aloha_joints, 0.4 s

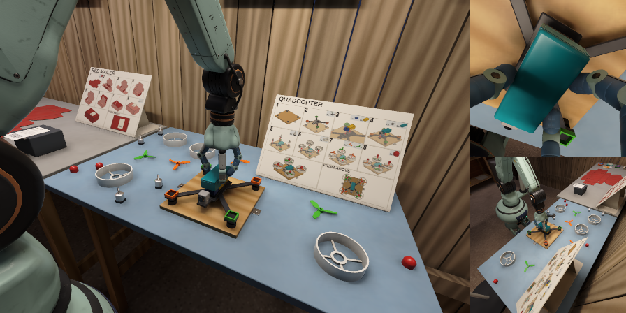R joints 10 16 119 2 35 80, 388 -73 90, 1 -1 -100, -3 -100 1, 46, tips 0 -40 147, 23 16 144, -20 16 145. Torso joints 218. Base. Camera -82 -297 406, 83 33 -45, 40 -92 7
[0.173, 0.283, 2.072, 0.043, 0.608, 1.399, 0.32, 0.000, -0.040, 0.147, 0.023, 0.016, 0.144, -0.020, 0.016, 0.145, 0.218, 0.000, 0.000, 0.000]

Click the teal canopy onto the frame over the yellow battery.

[0.177, 0.294, 2.070, 0.056, 0.602, 1.380, 0.22, 0.000, -0.026, 0.143, 0.018, 0.011, 0.142, -0.013, 0.007, 0.141, 0.218, 0.000, 0.000, 0.000]
